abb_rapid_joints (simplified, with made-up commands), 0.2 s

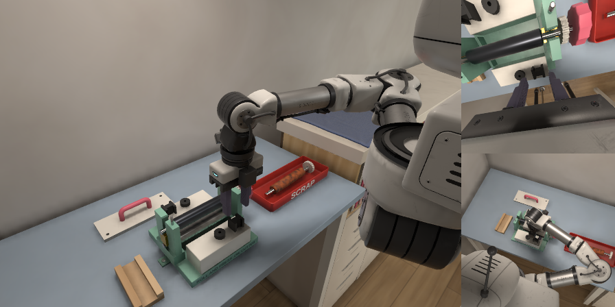R joints 67 98 -82 140 -78 88 75, 550 21 131, 0 1 -100, -4 -100 -1, 42. Torso joints 657. Base. Camera 182 360 555, 65 -57 -50, -66 -75 0
MoveAbsJ [67.3,98.5,-81.9,139.5,-78.3,88.3,74.9], v10, fine, tool0;
g_MoveTo 42.5;
Set_torso [657.3];
Set_base [0.0,0.0,0.0];

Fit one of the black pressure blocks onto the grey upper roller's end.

MoveAbsJ [67.2,97.4,-84.8,140.1,-81.1,87.2,74.0], v100, fine, tool0;
Set_base [-0.2,0.0,0.0];
